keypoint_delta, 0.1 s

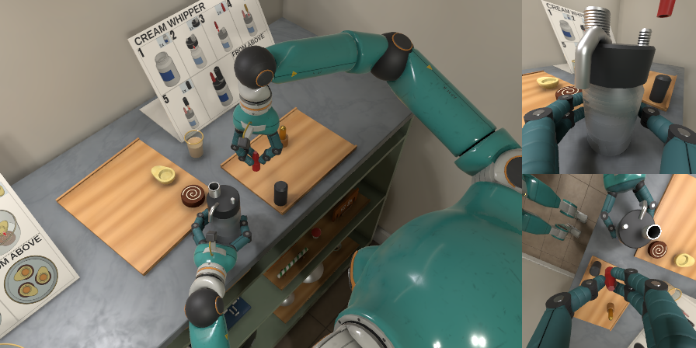R -13 754 652, 0 100 0, -97 0 26, 5, tips 0 -12 145, 12 10 147, -12 10 147. L -90 908 597, 10 19 98, 99 0 -10, 65, tips 0 44 145, 12 -38 147, -12 -38 146. Base. Camera 963, 0 78 63, 100 1 0

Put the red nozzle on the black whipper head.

R468498458493500508502500492t500505498i500495498m500496499 L500500500485501501515501499t500472495i500522496m500523495 B500500500
